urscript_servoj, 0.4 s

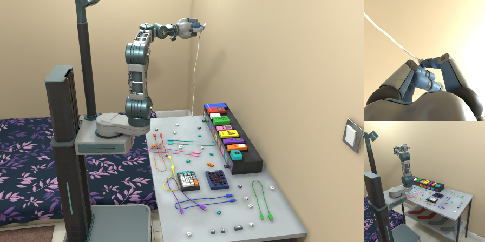R joints 21 -100 -6 93 49 4 -2, 548 323 637, 87 50 -4, 4 1 100, 0, tips 0 21 128, 9 0 153, 0 -19 96, -9 0 153. Torso joints 584. Base. Camera 322 -1707 1115, 6 89 -46, 100 -6 2
servoj([0.3625, -1.7428, -0.1027, 1.6313, 0.8614, 0.0649, -0.0268])
rq_move(255)
set_thumb([0.000, 0.021, 0.128])
set_index([0.009, 0.000, 0.153])
set_middle([0.000, -0.019, 0.096])
set_ring([-0.009, 0.000, 0.153])
set_torso([0.584])
set_base([0.000, 0.000, 0.0000])

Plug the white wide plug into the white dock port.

servoj([0.2834, -1.7190, 0.0024, 1.5969, 0.8912, 0.0131, 0.0262])
set_thumb([0.000, 0.027, 0.122])
set_index([-0.008, 0.000, 0.141])
set_middle([0.000, -0.023, 0.098])
set_ring([0.008, 0.000, 0.141])
set_base([0.000, 0.000, -0.0002])
